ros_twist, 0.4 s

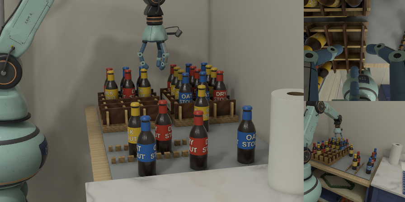R 521 43 241, 0 1 -100, -51 -86 0, 50, tips 0 -33 146, 29 16 146, -29 17 146. Base. Camera 225 -1505 511, 17 95 -25, 98 -18 -3

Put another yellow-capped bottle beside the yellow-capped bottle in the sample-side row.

twist: {linear: {x: 0.193, y: -0.178, z: -0.021}, angular: {x: 0.00, y: 0.00, z: 0.00}}
gripper: {position: 0.050}
thumb: {thumb_x: 0.000, thumb_y: 0.000, thumb_z: 0.000}
index: {index_x: 0.000, index_y: 0.000, index_z: 0.000}
middle: {middle_x: 0.000, middle_y: 0.000, middle_z: 0.000}
cmd_vel: {linear: {x: 0.000, y: 0.000}, angular: {z: 0.000}}
